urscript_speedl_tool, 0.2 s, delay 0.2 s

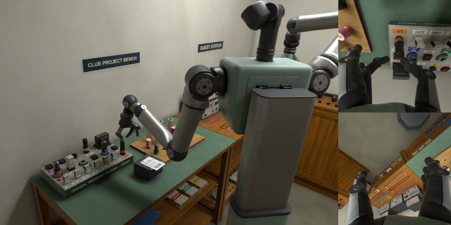R 653 344 1365, 0 100 0, -99 0 -14, 126, tips 0 -75 145, 23 74 147, 0 74 147, -23 74 147. L -225 676 1248, -18 97 19, -68 1 -73, 24, tips 0 22 143, 23 -78 145, 0 -20 145, -23 -81 144. Base. Camera 845, 1 38 92, 100 -4 0

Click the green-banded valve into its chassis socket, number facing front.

speedl(in_tool([0.001, -0.002, 0.000, 0.00, 0.00, 0.00]), a=5) # right
rq_move(0) # right
set_thumb([0.000, 0.000, 0.000]) # right
set_index([0.000, 0.000, 0.000]) # right
set_middle([0.000, 0.000, 0.000]) # right
set_ring([0.000, 0.000, 0.000]) # right
speedl(in_tool([0.095, -0.204, -0.015, -0.03, -0.15, -0.03]), a=5) # left
rq_move(178) # left
set_thumb([0.000, 0.010, 0.003]) # left
set_index([0.000, -0.029, -0.024]) # left
set_middle([0.000, -0.011, 0.002]) # left
set_ring([0.000, -0.025, -0.021]) # left
set_base([0.000, 0.000, 0.00])
